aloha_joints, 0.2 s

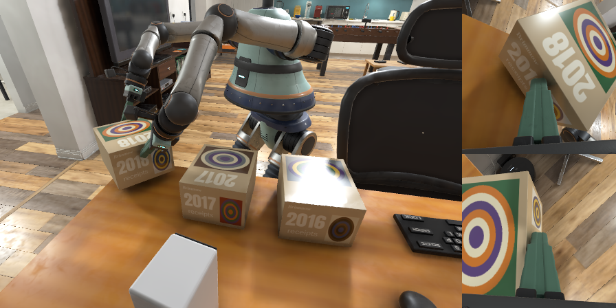R joints 89 27 -100 89 -115 56 76, 584 -66 845, 49 19 -85, -2 -97 -24, 0. L joints 105 -19 134 75 104 80 -79, 579 153 851, 25 -65 -72, -43 -74 52, 0. Torso joints 275. Camera 710 755 1203, -49 -70 -52, -83 56 2
[1.825, -0.339, 2.337, 1.314, 1.820, 1.405, -1.375, 0.00, 1.549, 0.470, -1.749, 1.546, -2.012, 0.981, 1.335, 0.00, 0.275]

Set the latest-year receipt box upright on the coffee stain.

[1.827, -0.346, 2.345, 1.309, 1.825, 1.414, -1.375, 0.01, 1.551, 0.468, -1.739, 1.556, -2.009, 0.967, 1.336, 0.00, 0.275]
